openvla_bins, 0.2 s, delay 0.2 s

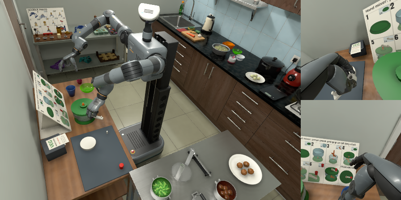R -610 -224 1415, -1 97 23, -97 5 -23, 90, tips 17 -7 124, 28 100 125, 6 100 125, -13 40 66. L -381 96 1246, -24 70 67, 45 -54 72, 15, tips 16 -32 122, 25 -63 124, 6 -64 124, -13 -42 57. Base. Camera 1892, 12 -74 -66

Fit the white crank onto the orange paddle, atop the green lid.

128 128 128 128 128 128 240 128 128 128 128 128 128 128 128 128 128 128 128 116 112 135 125 147 146 1 128 128 128 128 128 128 128 128 128 128 128 128 128 128 128
